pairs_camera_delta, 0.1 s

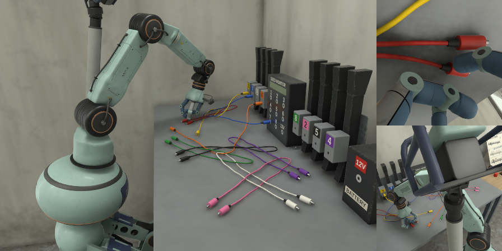R 5 -28 1390, -26 94 21, -90 -16 -41, 35, tips 0 29 103, 21 12 133, -21 12 132. Base. Camera 447, -6 -94 -33

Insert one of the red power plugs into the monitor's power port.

position x=+0 y=+6 z=+2 rotation rx=+0.1 ry=+0.1 rz=-0.1 grip=-1 thumb thumb_x=+0 thumb_y=+0 thumb_z=+0 index index_x=+0 index_y=+0 index_z=+0 middle middle_x=+0 middle_y=+0 middle_z=+0
